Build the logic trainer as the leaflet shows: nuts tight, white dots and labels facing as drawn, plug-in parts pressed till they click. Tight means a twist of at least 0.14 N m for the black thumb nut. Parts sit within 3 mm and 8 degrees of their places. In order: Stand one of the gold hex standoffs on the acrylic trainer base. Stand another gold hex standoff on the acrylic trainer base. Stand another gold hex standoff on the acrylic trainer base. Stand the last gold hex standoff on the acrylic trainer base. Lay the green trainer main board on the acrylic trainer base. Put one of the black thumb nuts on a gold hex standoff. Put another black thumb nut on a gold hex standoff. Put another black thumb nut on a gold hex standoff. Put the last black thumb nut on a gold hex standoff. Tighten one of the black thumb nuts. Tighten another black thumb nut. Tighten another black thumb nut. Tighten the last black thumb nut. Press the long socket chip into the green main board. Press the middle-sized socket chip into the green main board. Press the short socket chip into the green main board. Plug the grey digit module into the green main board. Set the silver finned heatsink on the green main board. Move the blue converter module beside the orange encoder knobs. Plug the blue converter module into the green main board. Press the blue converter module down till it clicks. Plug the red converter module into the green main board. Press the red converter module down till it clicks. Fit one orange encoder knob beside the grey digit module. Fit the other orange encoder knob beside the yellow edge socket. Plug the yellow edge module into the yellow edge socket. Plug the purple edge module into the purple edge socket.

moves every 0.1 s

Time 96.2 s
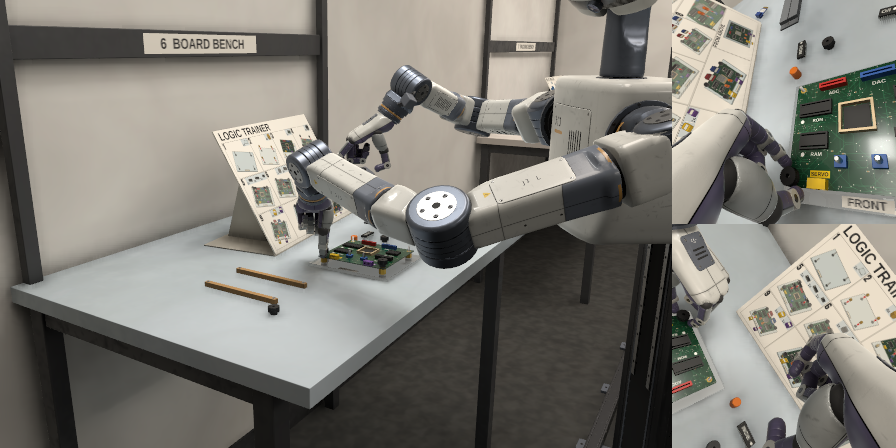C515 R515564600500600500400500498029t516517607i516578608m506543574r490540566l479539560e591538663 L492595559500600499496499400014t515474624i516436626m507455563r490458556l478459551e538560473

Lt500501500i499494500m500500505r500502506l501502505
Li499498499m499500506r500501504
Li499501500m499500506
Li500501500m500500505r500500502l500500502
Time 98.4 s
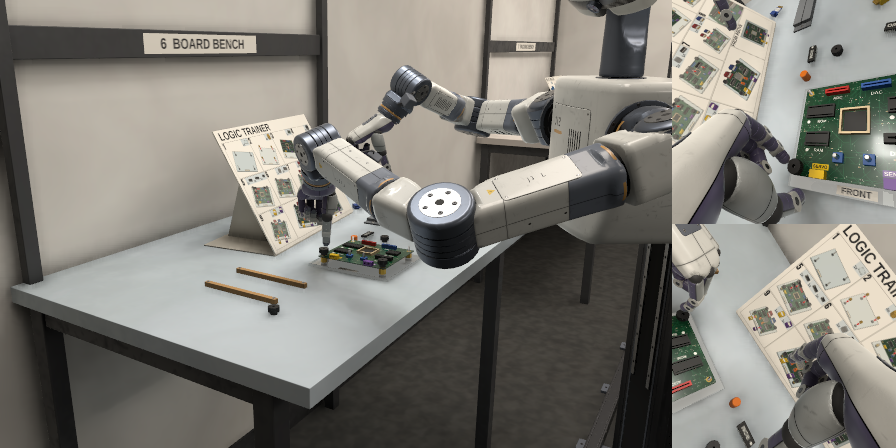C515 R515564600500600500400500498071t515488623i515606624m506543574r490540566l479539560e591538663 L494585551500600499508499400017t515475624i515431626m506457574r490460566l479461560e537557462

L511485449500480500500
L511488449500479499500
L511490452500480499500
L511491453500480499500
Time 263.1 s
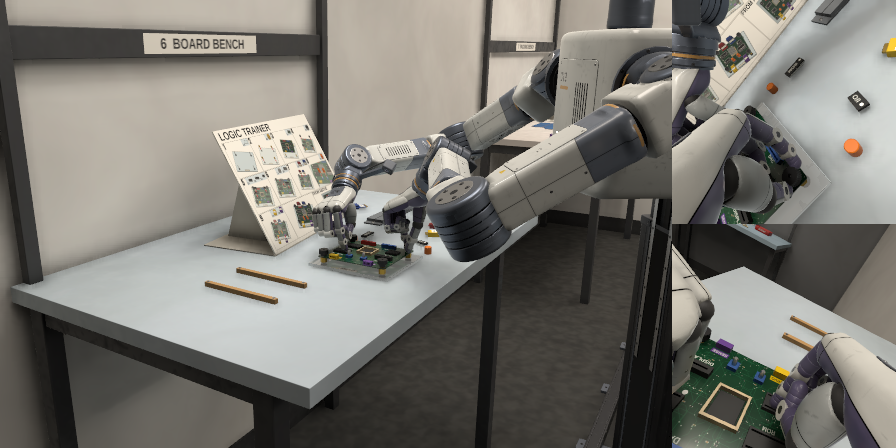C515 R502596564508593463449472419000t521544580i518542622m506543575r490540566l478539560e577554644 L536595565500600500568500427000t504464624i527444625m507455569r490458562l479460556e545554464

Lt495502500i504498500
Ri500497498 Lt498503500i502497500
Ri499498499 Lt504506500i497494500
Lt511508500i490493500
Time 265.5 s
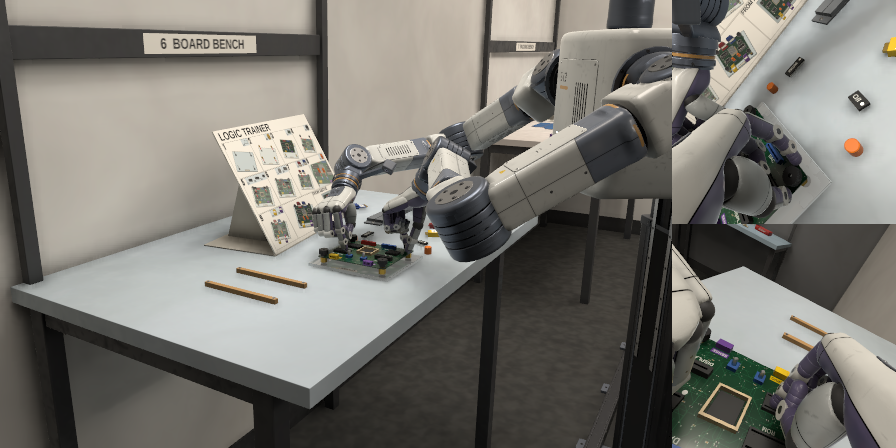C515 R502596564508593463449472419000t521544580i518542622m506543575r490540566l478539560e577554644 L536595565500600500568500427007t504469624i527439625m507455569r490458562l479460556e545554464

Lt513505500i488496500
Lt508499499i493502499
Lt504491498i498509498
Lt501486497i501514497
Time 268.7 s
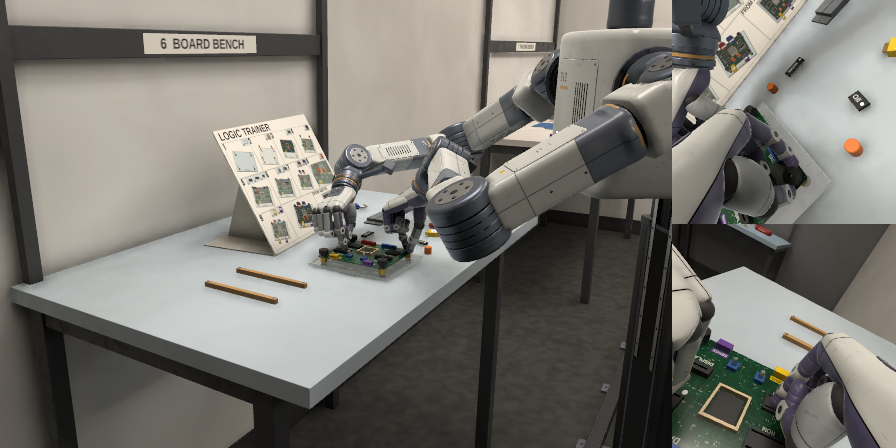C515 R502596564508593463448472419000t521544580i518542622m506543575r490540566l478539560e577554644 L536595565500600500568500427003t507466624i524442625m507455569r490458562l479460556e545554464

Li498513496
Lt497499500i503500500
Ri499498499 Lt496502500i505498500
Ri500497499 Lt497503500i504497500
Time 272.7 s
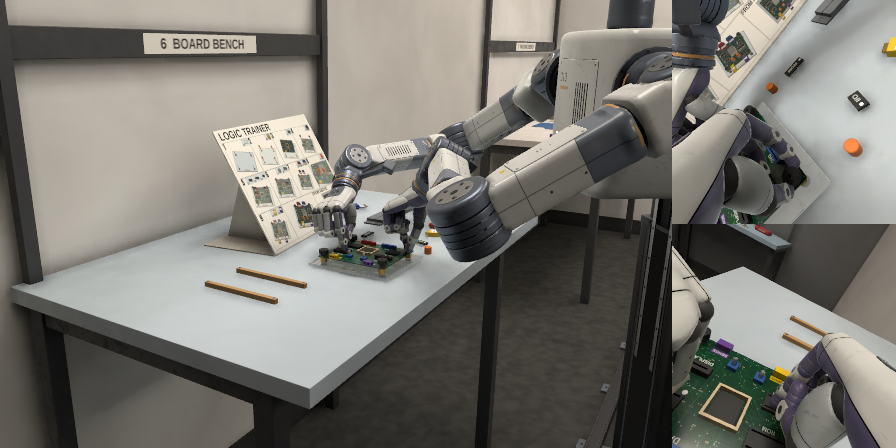C515 R502596564508593463448472419000t521544580i518542622m506543575r490540566l478539560e577554644 L536595565500600500568500427000t506465624i526443625m507455569r490458562l479460556e545554464

Lt496500500i503500500
Lt495502500i505499500
Lt498503500i502497500
Lt504506500i497494500
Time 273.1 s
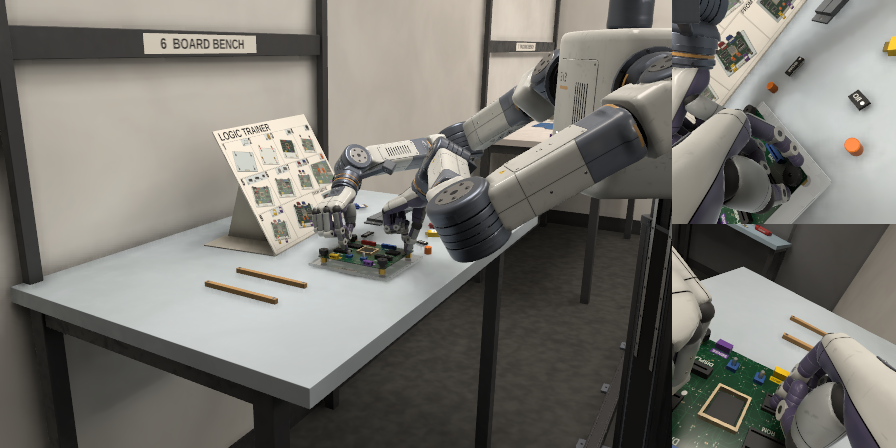C515 R502596564508593463448472419000t521544580i518542622m506543575r490540566l478539560e577554644 L536595565500600500568500427003t501466624i530442625m507455569r490458562l479460556e545554464

Lt510507500i490493500
Lt514506500i487494500
Ri500496498 Lt511502500i490498500
Lt506496499i495505499
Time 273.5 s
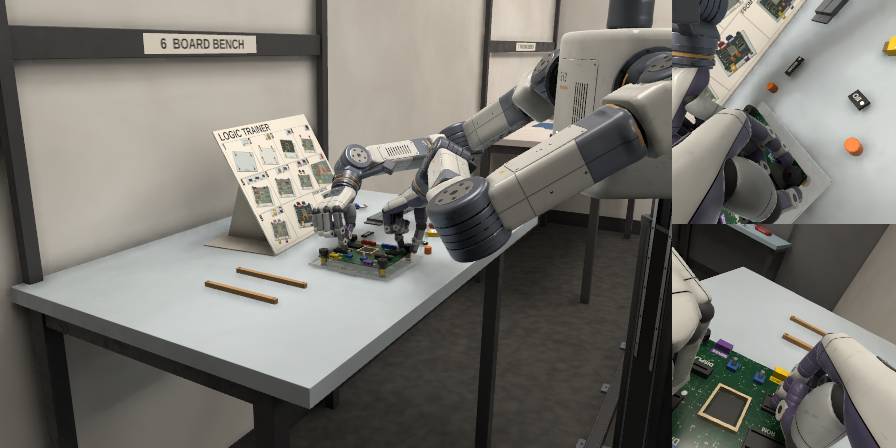C515 R502596564508593463448472419000t521544580i518542622m506543575r490540566l478539560e577554644 L536595565500600500568500427013t515473625i517435625m507455569r490458562l479460556e545554464

Lt502489498i499512498
Ri501496498 Lt501486497i501514497
Lt498487497
Ri501495498 Lt498488497i503511496
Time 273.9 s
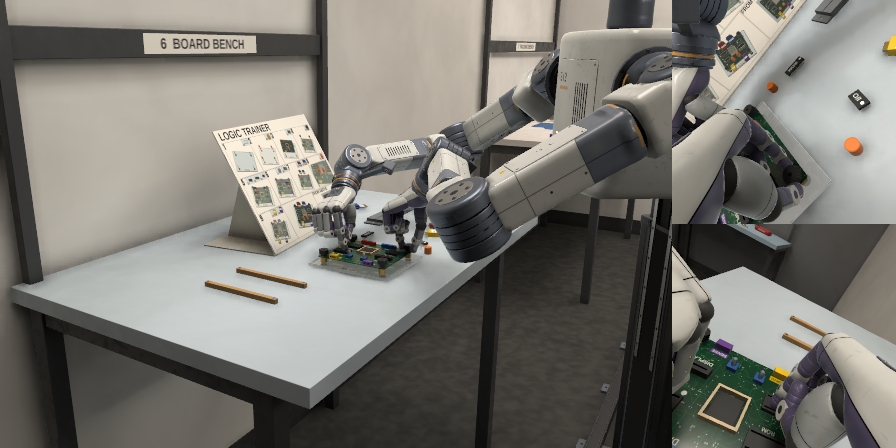C515 R502596564507593463448472419000t521544580i519541622m506543575r490540566l478539560e577554644 L536595565500600500568500427007t516469624i516440625m507455569r490458562l479460556e545554464

Lt497487497
Li504511496
Lt498486497i504512496
Ri500496498 Lt499485497
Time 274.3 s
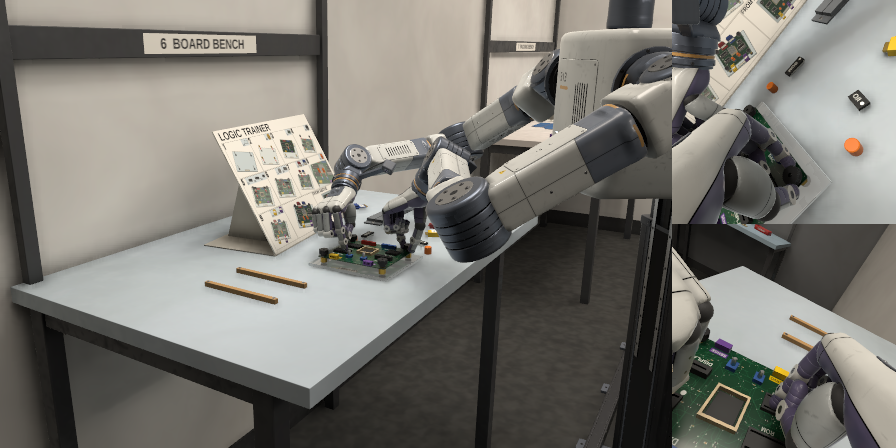C515 R501596564507593464448472419000t521544580i519541622m506543575r490540566l478539560e577554644 L536595565500600500568500427005t511468624i520441625m507455569r490458562l479460556e545554464

Lt500485497i502513496
Ri500497498 Lt501485498i500513496
Li499513496
Ri500498499 Lt497499500i503502500
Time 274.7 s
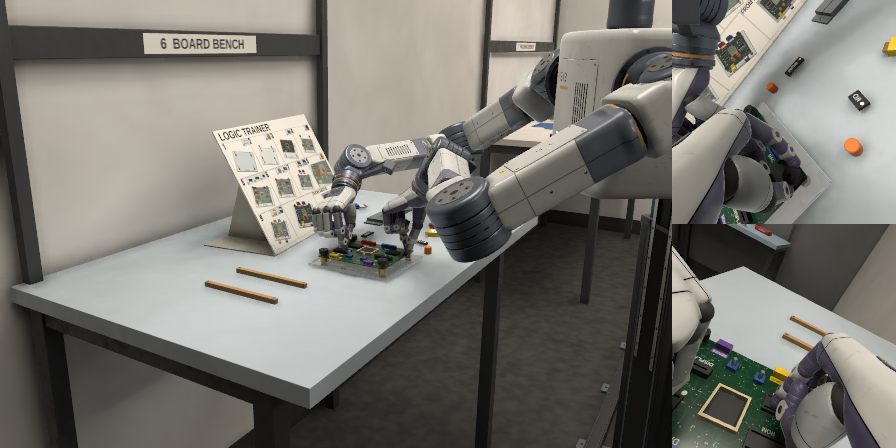C515 R502596564508593463448472419000t521544580i518542622m506543575r490540566l478539560e577554644 L536595565500600500568500427000t505463625i526443625m507455569r490458562l479460556e545554464

Ri500497499 Lt496502500i505499500
Lt496504500i504498500
Ri500497498 Lt500506500i499495500
Lt507508500i492493500
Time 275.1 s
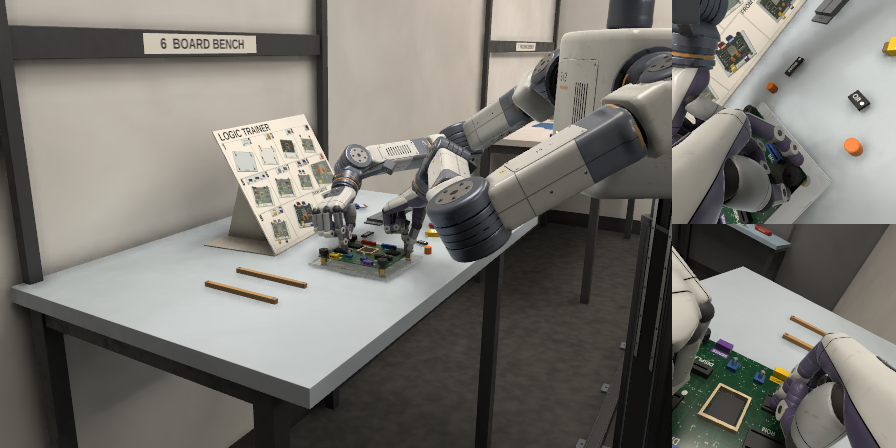C515 R502596564508593463448472419000t521544580i518542622m506543575r490540566l478539560e577554644 L536595565500600500568500427004t501466625i530441625m507455569r490458562l479460556e545554464

Lt513507500i487493500
Ri500497499 Lt513505500i488496500
Ri500497499 Lt508499499i493502499
Ri500496498 Lt504491498i499510498
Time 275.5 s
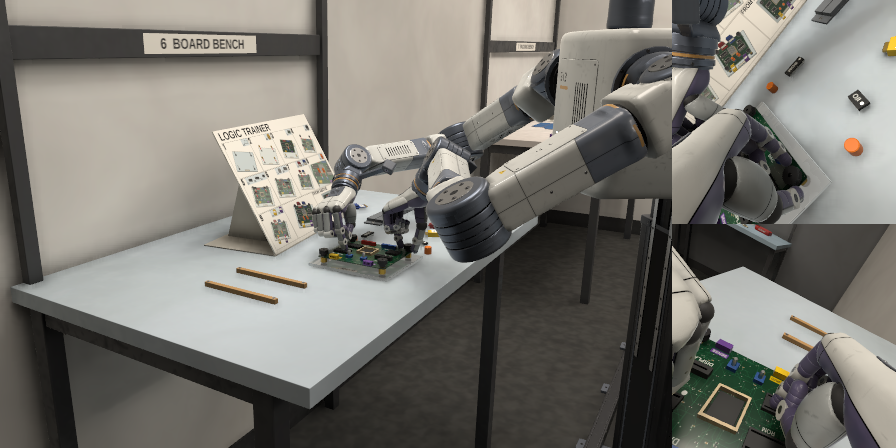C515 R502596564508593463448472419000t521544580i518542622m506543575r490540566l478539560e577554644 L536595565500600500568500427013t516473624i516435625m507455569r490458562l479460556e545554464

Lt501486498i501514497
Lt498487498i502513497
Lt498488497
Lt498488496i503511496
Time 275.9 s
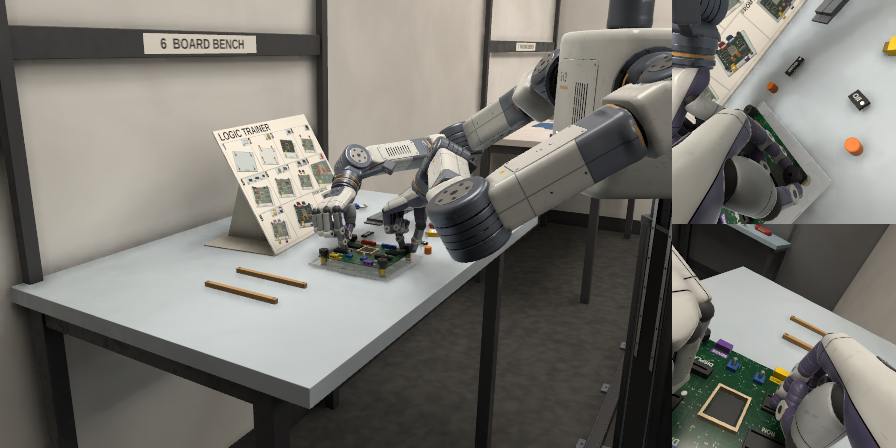C515 R502596564508593463448472419000t521544580i518542622m506543575r490540566l478539560e577554644 L536595565500600500568500427007t515469625i516440625m507455569r490458562l479460556e545554464

Ri501495498 Lt498487497i503511496
Lt498486497i504512496
Li504512496
Ri501495497 Lt499485497i503513496
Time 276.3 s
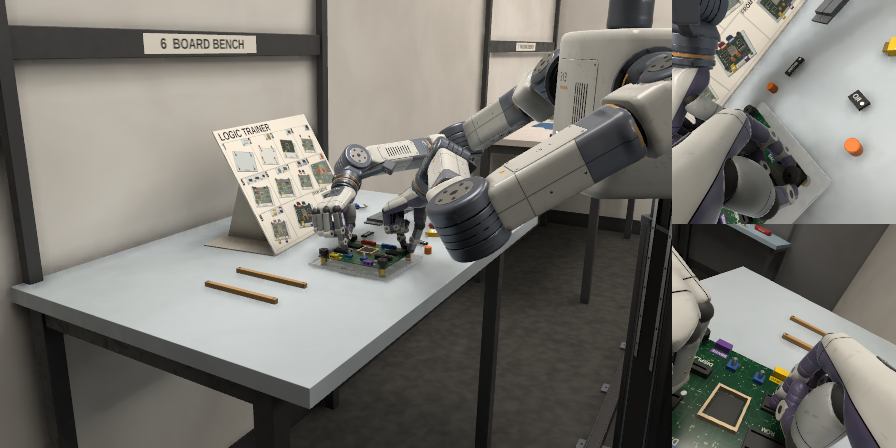C515 R502596564507593463448472419000t521544580i519541622m506543575r490540566l478539560e577554644 L536595565500600500568500427004t509467624i522441625m507455569r490458562l479460556e545554464

Li501513496
Lt502486498i499513496
Ri501494497 Lt497498500i502502500
Lt496501500i504500500
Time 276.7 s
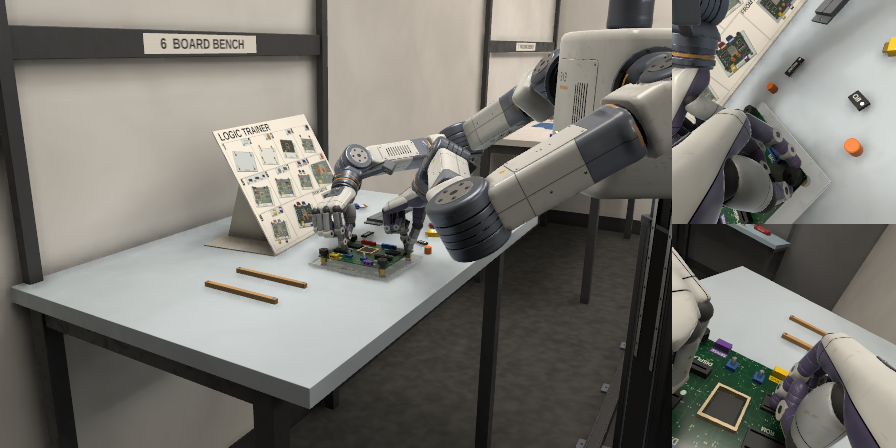C515 R502596564507593463448472419000t521544580i519542622m506543575r490540566l478539560e577554644 L536595565500600500568500427000t504464624i527443625m507455569r490458562l479460556e545554464

Ri502493497 Lt495502500i504499500
Ri502493497 Lt498504500i501497499
Lt505507500i495494500
Lt512508500i489493500
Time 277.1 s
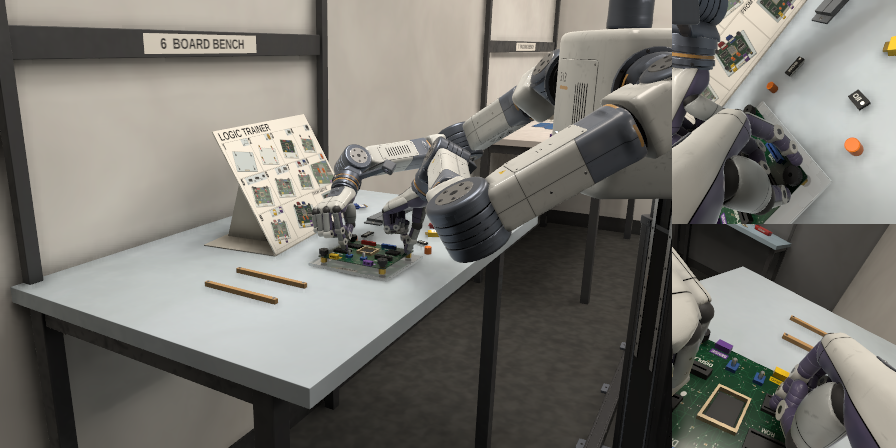C515 R502596563508593463448472419000t521544580i518541622m506543575r490540566l478539560e577554644 L536595565500600500568500427005t502468624i528440625m507455569r490458562l479460556e545554464

Lt514506500i487494500
Lt510501500i491499500
Ri501494497 Lt505494499i496506499
Ri501495497 Lt502488498i501513498
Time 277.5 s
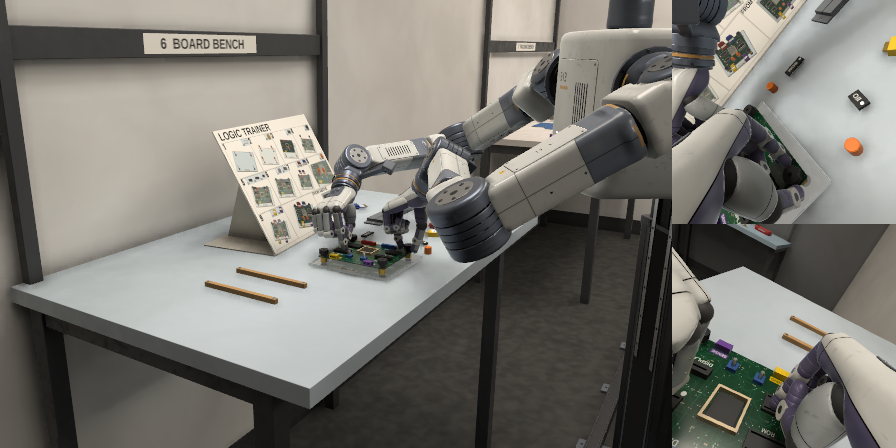C515 R502596563508593463448472419000t521544580i518541622m506543575r490540566l478539560e577554644 L536595565500600500568500427011t516471624i516437625m507455569r490458562l479460556e545554464

Lt501486497i502514497
Lt498488497
Ri500495498 Li502511496
Lt497487497i503511496
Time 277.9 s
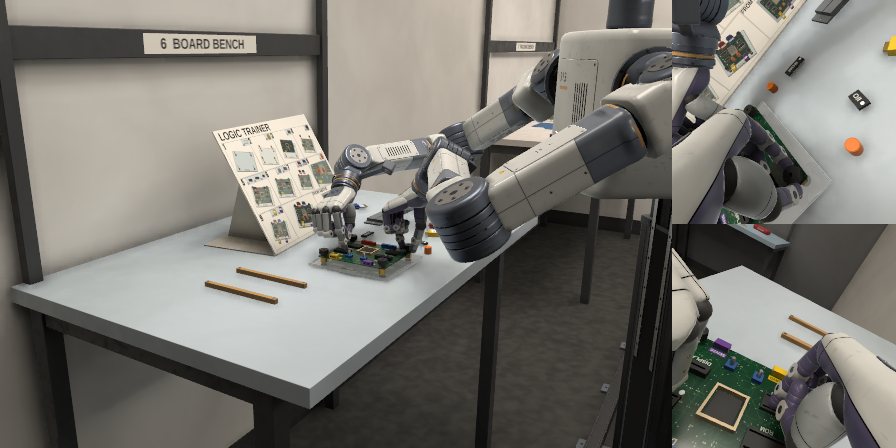C515 R501596564507593464448472419000t521544580i520541622m506543575r490540566l478539560e577554644 L536595565500600500568500427007t514469624i516441625m507455569r490458562l479460556e545554464

Lt498486497i504511496
Ri499495497 Lt498485497i504512496
Ri499494497 Li503512496
Lt501485497i502513496
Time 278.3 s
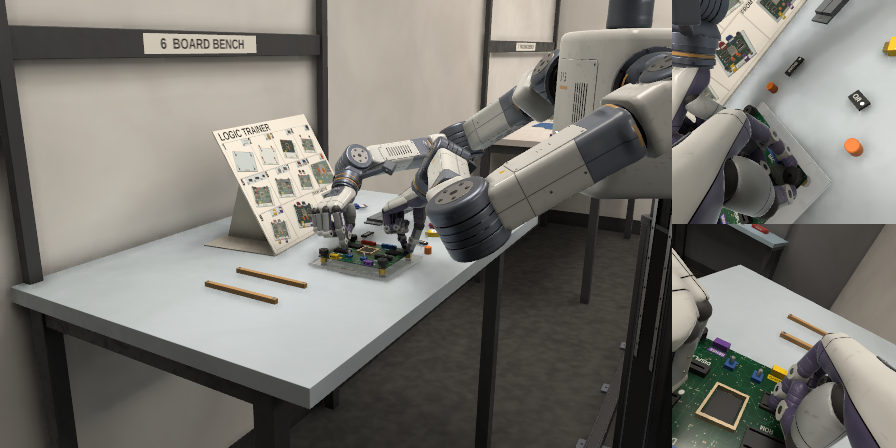C515 R501596564507593464447472420000t521544580i520541622m506543575r490540566l478539560e577554645 L536595565500600500568500427003t508466624i523442625m507455569r490458562l479460556e545554464

Ri499497498 Lt502486498i500513496
Ri500496498 Li498513496
Lt496500500i502501500
Ri500497498 Lt495503500i504498500
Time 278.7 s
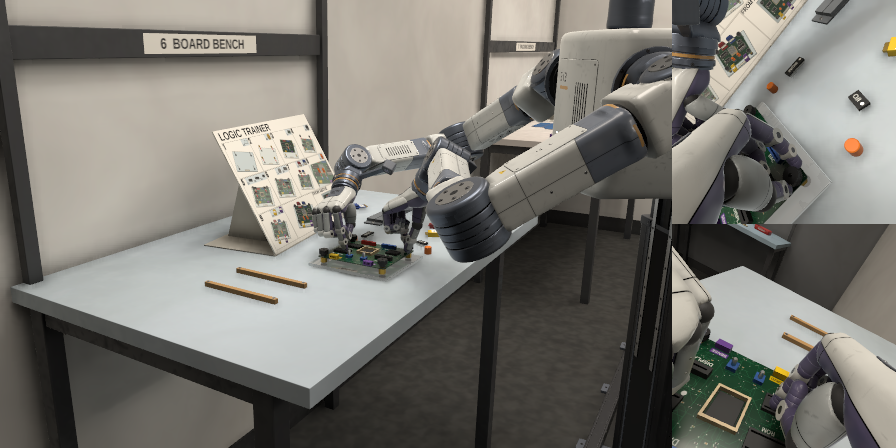C515 R502596564507593464448472419000t521544580i518541622m506543575r490540566l478539560e577554644 L536595565500600500568500427000t504463624i527444625m507455569r490458562l479460556e545554464

Lt497504500
Ri500497499 Lt502507500i498495499
Lt509508500i491493500
Lt513507500i487493500
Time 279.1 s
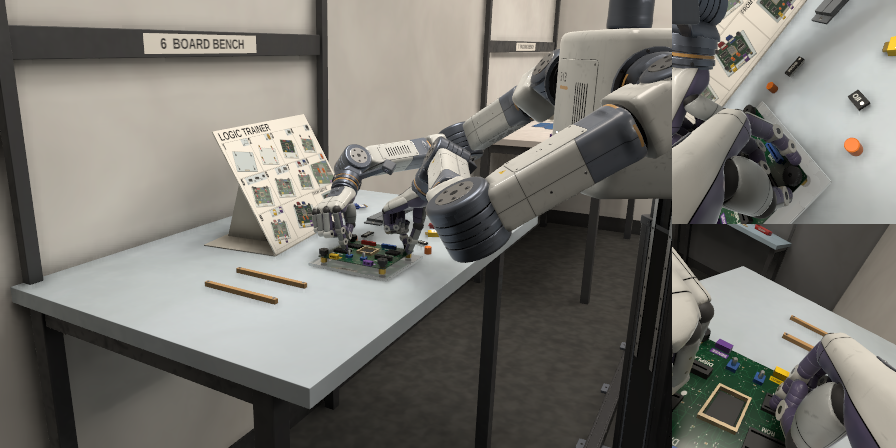C515 R502596564508593464448472419000t521544580i518541622m506543575r490540566l478539560e577554644 L536595565500600500568500427008t505469624i526439625m507455569r490458562l479460556e545554464

Lt512503500i489497500
Ri498500499 Lt507497499i494503499
Ri498500499 Lt503490498i499510498
Ri498501500 Lt501486497i501514497
